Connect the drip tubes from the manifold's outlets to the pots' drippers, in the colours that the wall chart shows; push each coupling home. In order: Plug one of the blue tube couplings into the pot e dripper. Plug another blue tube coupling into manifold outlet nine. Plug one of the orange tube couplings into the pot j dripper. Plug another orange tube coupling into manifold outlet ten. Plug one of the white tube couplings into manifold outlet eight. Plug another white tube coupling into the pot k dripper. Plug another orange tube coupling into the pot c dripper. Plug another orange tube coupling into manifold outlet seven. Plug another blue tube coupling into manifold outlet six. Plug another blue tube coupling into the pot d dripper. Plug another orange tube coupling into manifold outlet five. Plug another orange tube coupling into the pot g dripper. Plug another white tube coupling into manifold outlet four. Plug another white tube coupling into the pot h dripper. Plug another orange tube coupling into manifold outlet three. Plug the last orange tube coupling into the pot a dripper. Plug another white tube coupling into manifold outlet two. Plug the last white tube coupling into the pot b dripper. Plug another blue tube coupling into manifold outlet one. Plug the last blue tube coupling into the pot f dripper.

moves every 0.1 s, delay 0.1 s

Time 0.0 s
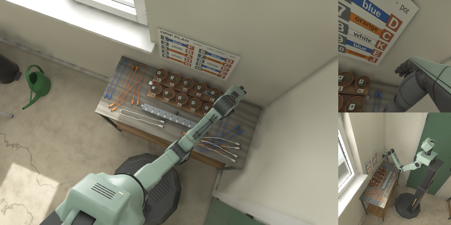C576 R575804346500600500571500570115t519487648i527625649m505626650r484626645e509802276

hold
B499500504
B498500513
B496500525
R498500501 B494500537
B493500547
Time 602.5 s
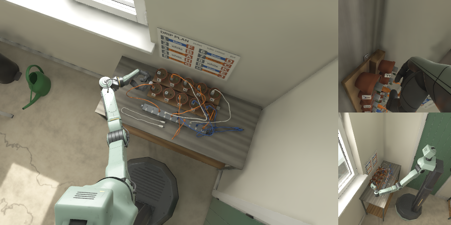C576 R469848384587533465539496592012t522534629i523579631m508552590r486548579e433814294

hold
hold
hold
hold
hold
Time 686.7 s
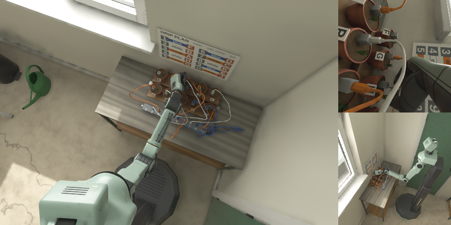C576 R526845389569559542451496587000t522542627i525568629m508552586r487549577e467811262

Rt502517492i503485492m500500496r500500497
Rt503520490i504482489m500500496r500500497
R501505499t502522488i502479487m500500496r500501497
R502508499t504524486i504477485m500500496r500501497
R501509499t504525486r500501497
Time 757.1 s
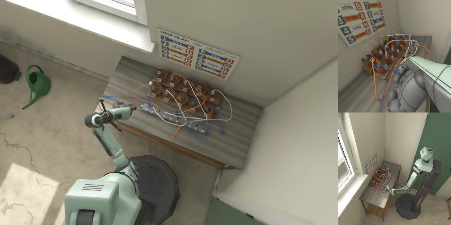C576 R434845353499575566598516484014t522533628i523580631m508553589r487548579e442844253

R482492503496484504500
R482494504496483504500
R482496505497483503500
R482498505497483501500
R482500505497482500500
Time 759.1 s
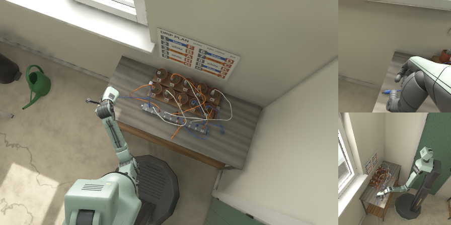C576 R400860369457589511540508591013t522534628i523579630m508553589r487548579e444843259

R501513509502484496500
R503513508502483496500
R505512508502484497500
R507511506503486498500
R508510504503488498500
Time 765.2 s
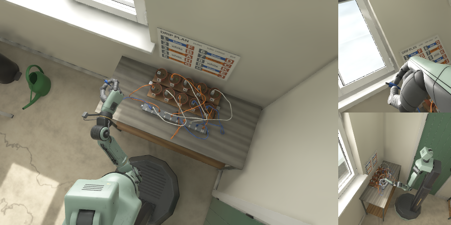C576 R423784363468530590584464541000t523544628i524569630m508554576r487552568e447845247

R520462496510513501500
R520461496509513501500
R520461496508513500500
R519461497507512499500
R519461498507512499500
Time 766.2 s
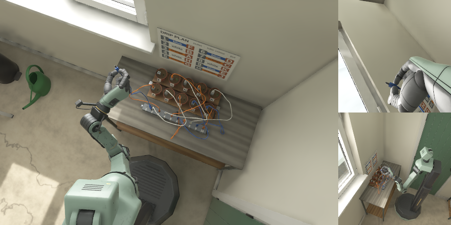C576 R447739360510504599590458493000t523544628i524569631m508554576r486552567e431835275

R517459498503506496500
R516459497503506495500
R514460496502506494500
R510465496501505494500
R505472496501504494500
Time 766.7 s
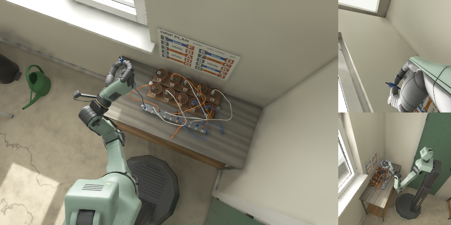C576 R456717358521499598585450481000t523544629i524569631m508554575r486552567e426822294

R502482497501503495500m500500501
hold
hold
hold
hold
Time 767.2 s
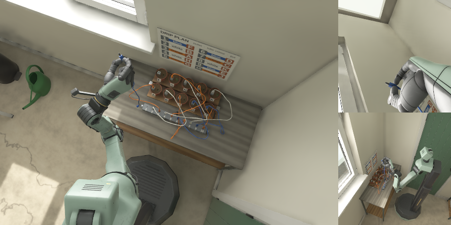C576 R457710357525497597581446478000t523544629i524569631m508554576r486552567e424818300

hold
hold
hold
hold
hold
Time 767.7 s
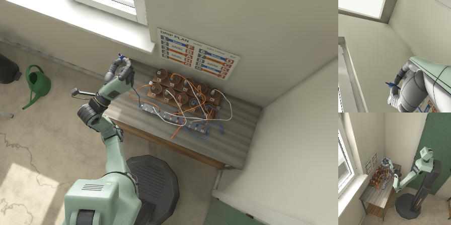C576 R457710357525497597581446478000t523544629i524569631m508554576r486552567e425818299

hold
hold
hold
hold
hold
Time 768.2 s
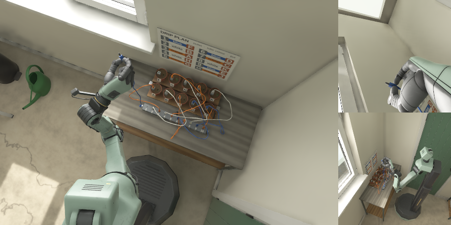C576 R457710357525497597581446478000t523544629i524569631m508554576r486552567e425818299

hold
hold
hold
hold
hold
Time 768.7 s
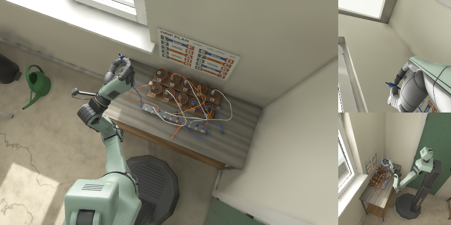C576 R457710357525497597581446478000t523544629i524569631m508554576r486552567e425818299

hold
hold
hold
hold
hold
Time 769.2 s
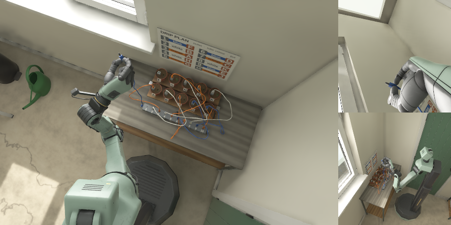C576 R457710357525497597581446478000t523544629i524569631m508554576r486552567e425818299

hold
hold
hold
hold
hold
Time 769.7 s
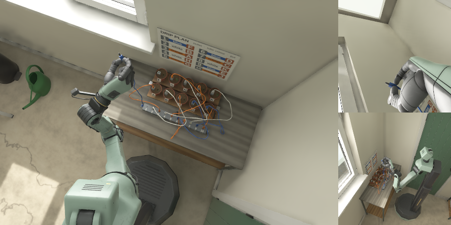C576 R457710357525497597581446478000t523544629i524569631m508554576r486552567e425818299

hold
hold
hold
hold
hold
hold
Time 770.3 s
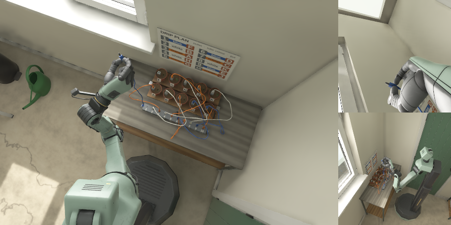C576 R457710357524497597581446478000t523544629i524569631m508554576r486552567e425818299

hold
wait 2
R499499501499500500500
R491495502497500498500
R481492503496500496500
R473491505494500494500
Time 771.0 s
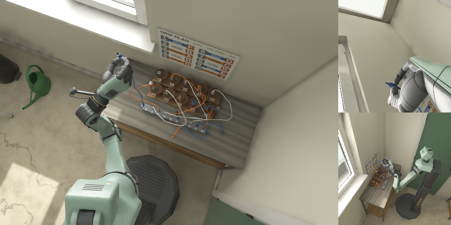C576 R454709358525500597580443480000t523544629i524569631m508554576r486552567e423816300

R468492506493499493500
R466497507493499492500
R465502507492499492500
R464506508492499492500t501505498
R462510508493498493500
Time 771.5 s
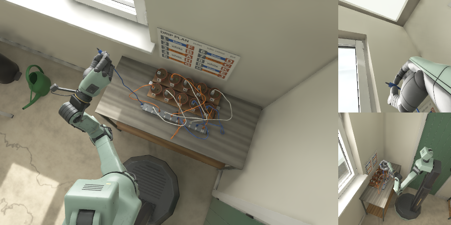C576 R436708362524510596571431489000t523544629i524569631m508554576r486552567e411812299

R462515507493499493500
R463518507493499494500
R465521506492499494500
R468524506492500494500t501506497i501493496
R472529505492500493500t501505498i501494497
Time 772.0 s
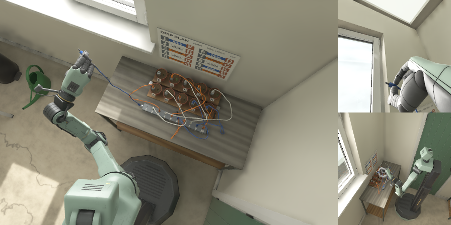C576 R416718365525520595562421500000t523544629i524569631m508554576r486552567e404814291

R476532504492500493500
R482536504491501492500t501507497i502493496
R489538503491501492500t500506498i501494497
R498538500491501492500t500505498
R506536497491501493500
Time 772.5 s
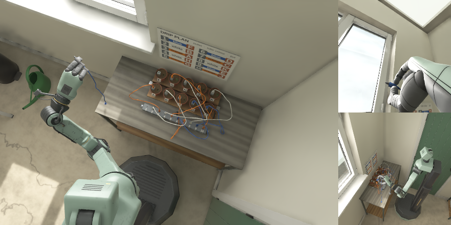C576 R406738367531531590550414512000t523544629i525569630m508554576r486552567e406822281

R515533494491501493500
R522530492491501493500
R528528490492502494500
R532527489493502494500
R534527488492502494500t501506497i501493496
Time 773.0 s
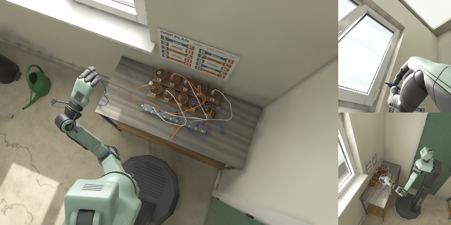C576 R417756363538540584538411525000t523544629i524569631m508554576r486552567e418832272

R536527487492502494500t501507497i502492496
R536529486492502493500t501509496i502491495
R535530486491503492500t501510495i502490494
R534531486490503491500t501511495i502489494
R531534487489502491500t501511494i502489493
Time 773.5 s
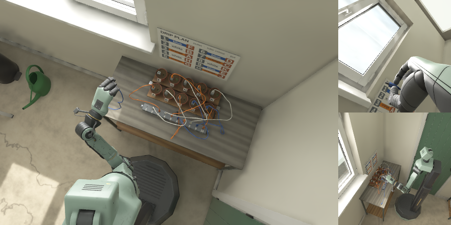C576 R439775354548547574526412540000t523544629i525569630m508554576r486552567e438843256

R527536489488502490500
R524537490487503489500
R520538492487502489500t501509496i502490495
R516538494486501489500t501508496i502491495
R513538495486501488500t501504498i501495497m500500499
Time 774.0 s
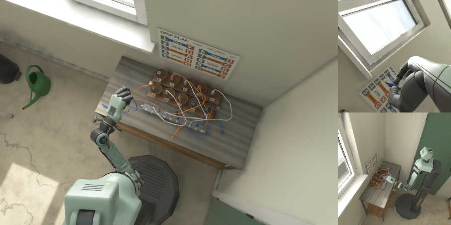C576 R451793349559552562511419558000t523544628i525569630m508554576r486552567e449846242

R510539497487501488500
R508538498487501488500
R507538499486500488500t500505498
R505538500486499489500t500506498i501494497
R504538501487499489500t500505498i501495497
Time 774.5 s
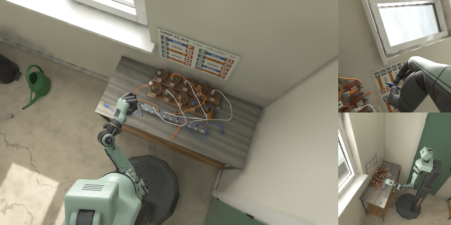C576 R457817347573551547493438578000t523543628i524569630m508554575r486552567e457846229

R503537502487499488500m500500501
R502537503487499488500
R502537503487498489500t501506497i501494496
R502536503487498489500t501505498i501495497
R503536504487498488500t501506497i501494497
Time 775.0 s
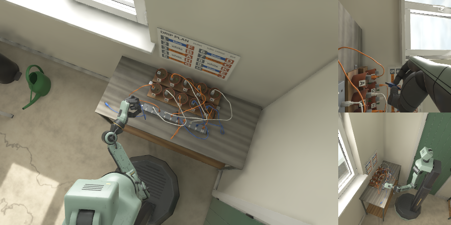C576 R459835348582544538480460589000t523543628i524569630m508554576r486552567e458845226

R503536505487497488500t500507497i501493497
R504535505488497489500t500506497i501494497
R505534505489497490500t501507497i502493496
R506528507491497492500t501509496i502491495
R508522508493497494500t501510496i502490495
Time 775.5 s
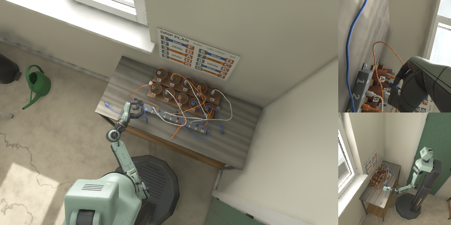C576 R462855351589532533469488594000t523543628i525569630m508554576r486552567e458845226

R508514509495498496500t501511495i501489494
R508508508i502489494
R507504507
R505502506t501508497i502492496m500500499
Rt500505498i500495497
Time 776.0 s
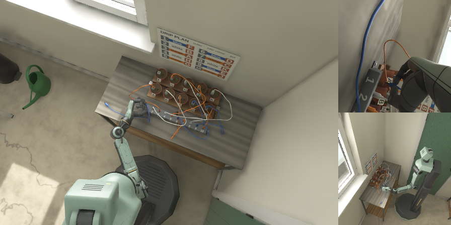C576 R466860355590530533468494594000t523544628i525569630m508554576r486552567e456846228

hold
Rt501505498
hold
hold
hold
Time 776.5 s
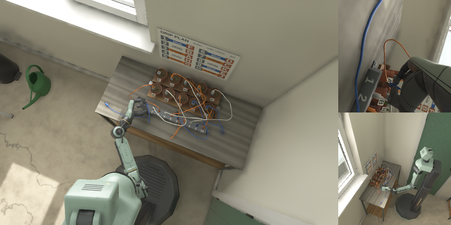C576 R466860356590530533467494594000t523544629i524569630m508554575r486552567e456846228

R500504500499499499500
R500508500498499498500
R500510500
R499510500
R500509500
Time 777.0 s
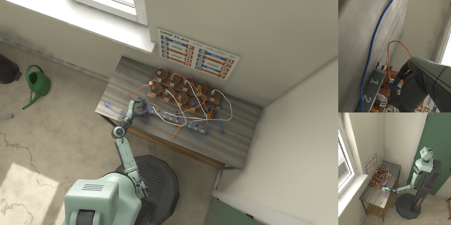C576 R466863356590529533466496594000t523544629i524569630m508554575r486552567e456846228

R500507500
hold
Rt501506497i501493496m500500501
R501502500t501507497i501492496
Rt502508496i502491495
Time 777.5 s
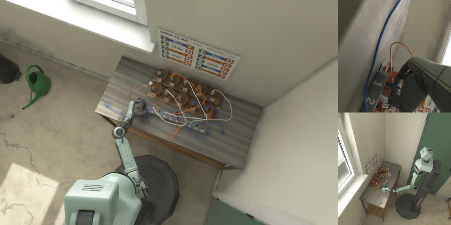C576 R466865356590529533466496594000t523544628i524569630m508554576r486552567e456846228

Rt502510495i502489494
R500499500t502511495i502488494
R500496500499500500500
R501496500497499501500t501509496i502490495
R500498499496499503500t501506497i501493496m500500499
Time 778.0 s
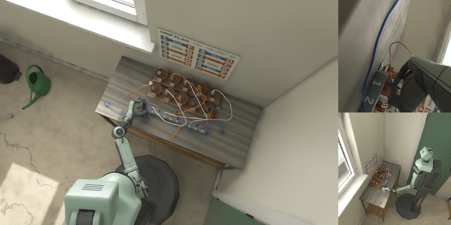C576 R466864356590530533466497594000t523544629i524569631m508554576r486552567e456846228

R500500499t501505498i501494497
R500502500
R500504501
R500504500
hold
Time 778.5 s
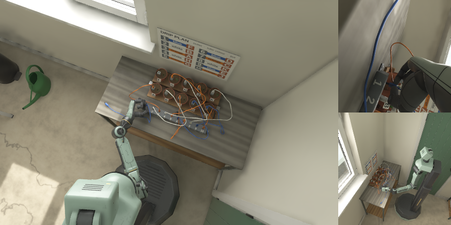C576 R466866356589533533466499594000t523544629i524569631m508554575r486552567e456846228

Rm500500501
Rt501507497i502493496
Rt500506497i501494496
Rt501508496i502491495r500500501
Rt502514493i503486492m500500501
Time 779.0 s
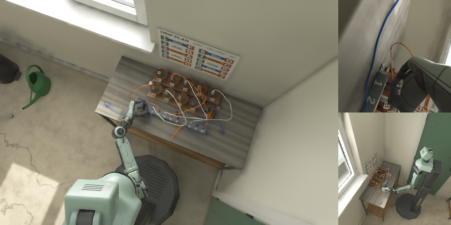C576 R466866356589533533466499594000t523544629i524569630m508554576r486552567e456846228

Rt502513493i503487492
Rt501514493i501486491m500500499
Rt502516491i500483489m500500499
R500502499t503518490i503481488
R500505500r500500499
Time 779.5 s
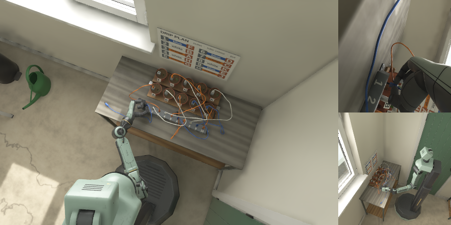C576 R466866355589533533466499594000t523544628i524569631m508554576r486552568e456846228

R501508499t503514492i503485491m500501499r500501499
R501511498t503516491i504484489
R502513498t503518490i504481488
R502515498t504520488i505479486m500499501
Rt504522486i505477485r500499500
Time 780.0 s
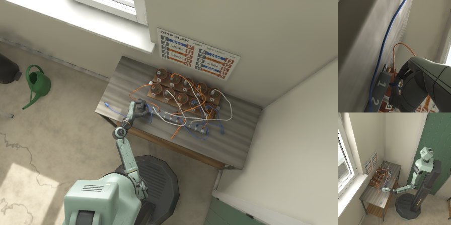C576 R466868355588532533465498594000t521545628i524570631m508555575r486552567e456845227

Rt505523486i505476484
hold
hold
R501505500
R500502501t504518490i504481489
R500502501t501506497i501493497
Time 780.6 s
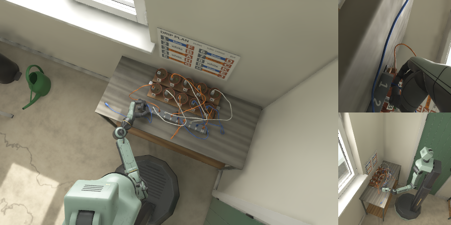C576 R466869355588533533466498594000t521545628i524570631m508554576r486552567e456846228

R500502501t500500499i500501500
R500502501t500499500
hold
Rt500499500i500501500
Rt501497500i500503500
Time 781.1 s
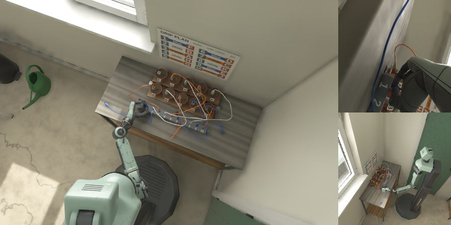C576 R466870355589533533466499594000t520543628i524571631m508554576r486552567e456846228

Rt501494500i499506499m500499504r500499504
Rt502493501m500498508r500499506
Rt501496501i499502500m500498509r500499507
R499499500t501498500i500501500m500500507r501499507
R496498499t501497500i500502500m500501506r501499506
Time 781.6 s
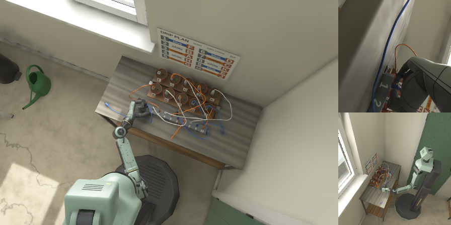C576 R466870356589533533466499594008t522537629i523577630m508552583r486550573e456846228

R493495497t500497500r501498505
R489491495r500499503
R485489495
R486489495
R490490496
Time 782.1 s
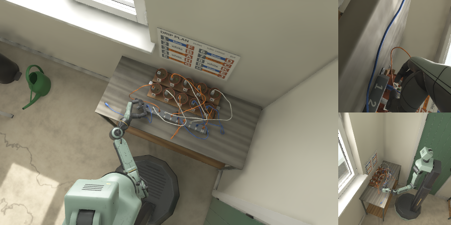C576 R461866354588533533465498594013t522534629i523579630m508553589r487548580e457846228

R495494498
R499499500
hold
hold
R495495498501501503500
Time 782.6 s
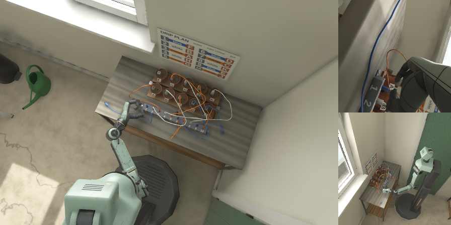C576 R458863353589533533466499594013t522534629i523579630m508553589r487548580e457846229

R491490496502502507500
R487485495503503510500
R484483495504504513500
R482482495504505515500
R481483496504506516500
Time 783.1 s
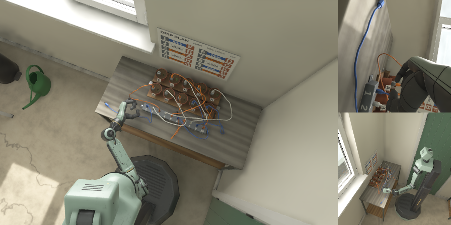C576 R450856350582549530473486595013t522534629i523579630m508553589r487548580e456846231

R481485497505507516500
R482487498505507516500
R483489500504506517500
R484490501503506517500
R484493502503507517500
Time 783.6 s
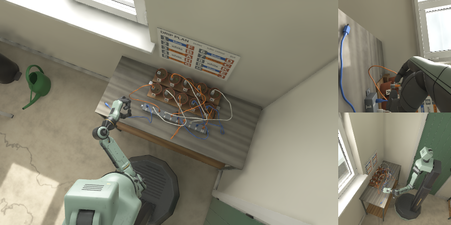C576 R441851349568568527489473596013t522534629i523579630m508553589r487548580e453846236

R483495503503507517500
R484497503503507516500
R485498503503507516500
R485499503503507517500
R485500504502507517500
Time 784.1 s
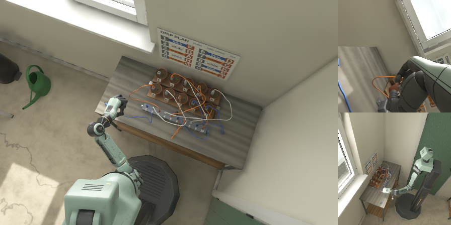C576 R431849350547585524512467594013t522534629i523579630m508553589r487548580e448846243

R485503504502507516500
R485504504502507517500
R485506504501507517500
R485508504501508517500
R485509504501508517500
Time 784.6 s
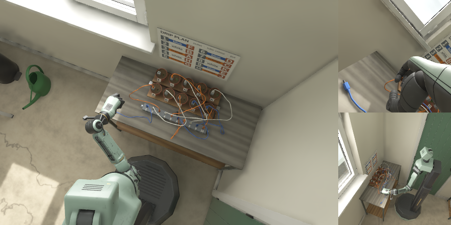C576 R421852352520595522535472589013t522534629i523579630m508553589r487548580e446845247

R485511503501507516500
R485514503501507516500
R484516503501508517500
R485518502500508517500
R486520502500507516500
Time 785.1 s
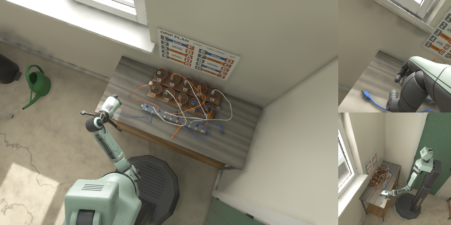C576 R411860354492597523555485582013t522534629i523579630m508553589r487548580e445845248

R487520502500506514500
R489518502500505512500
R492514501500504509500
R494511500500503506500
hold
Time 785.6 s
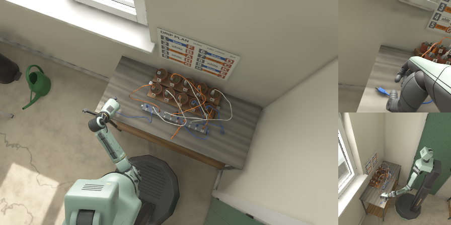C576 R404869355473593524565499576013t522534629i523579630m508553589r487548580e446845247

R499501500500501501500
hold
hold
R497505504500501500500
R492510507501502500500
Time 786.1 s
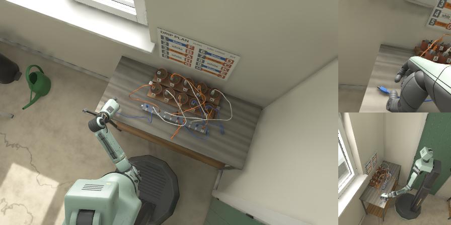C576 R403870356472593525567500575013t522534629i523579630m508553589r487548580e446845247

R489515509501503500500
R488518509500503500500
R493518505500502500500
R497516502
R500513500
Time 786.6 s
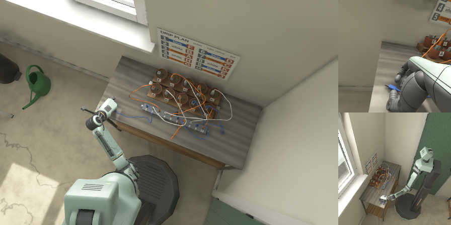C576 R399879360473593526570500572013t522534629i523579630m508553589r487548580e443844250

R500508500
R501505500
Rt500500501
Rt500503501i500497501
Rt500504501i500496501
Ri500495501
